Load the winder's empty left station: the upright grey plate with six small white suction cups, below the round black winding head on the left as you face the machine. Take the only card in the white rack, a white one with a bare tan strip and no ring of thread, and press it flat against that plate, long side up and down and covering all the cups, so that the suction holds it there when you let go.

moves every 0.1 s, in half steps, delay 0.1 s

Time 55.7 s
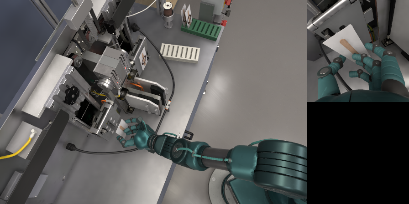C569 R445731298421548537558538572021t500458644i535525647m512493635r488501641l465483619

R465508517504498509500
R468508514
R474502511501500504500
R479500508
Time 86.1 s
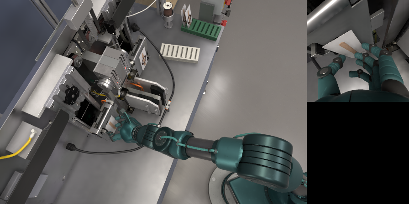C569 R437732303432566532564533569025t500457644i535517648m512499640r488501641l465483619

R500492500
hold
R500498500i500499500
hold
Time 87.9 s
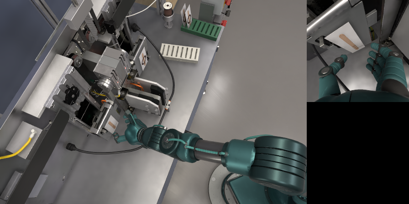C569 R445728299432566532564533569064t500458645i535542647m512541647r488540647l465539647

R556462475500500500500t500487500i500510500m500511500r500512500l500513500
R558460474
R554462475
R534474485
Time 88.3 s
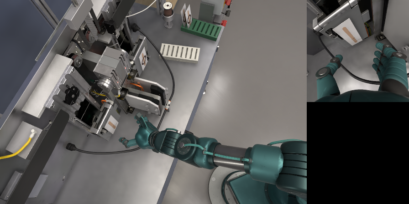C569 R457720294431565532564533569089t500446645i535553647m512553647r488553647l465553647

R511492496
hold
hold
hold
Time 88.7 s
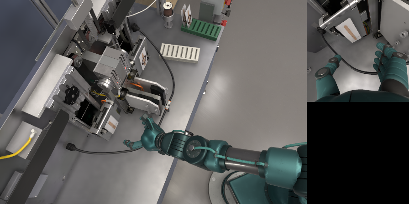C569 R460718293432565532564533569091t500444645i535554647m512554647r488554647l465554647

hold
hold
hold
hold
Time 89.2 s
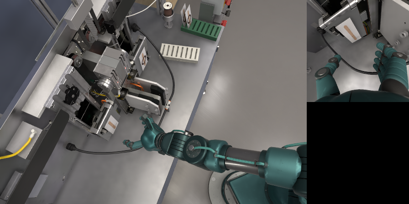C569 R460718293432566532564533569091t500444645i535554647m512554647r488554647l465554647

done
